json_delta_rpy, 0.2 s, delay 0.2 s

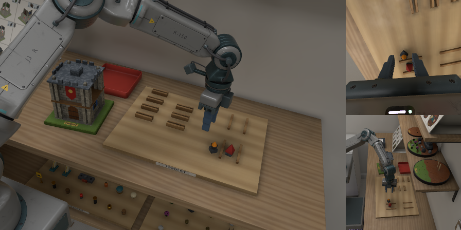R 534 -348 113, 0 0 -100, 99 -13 0, 37. Camera -165 -442 685, 75 22 -63, 35 -93 9

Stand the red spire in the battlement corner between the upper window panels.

{"arm": {"position": {"x": 1.4, "y": -25.6, "z": -13.0}, "rotation": {"roll": -0.2, "pitch": -0.3, "yaw": -1.2}}}
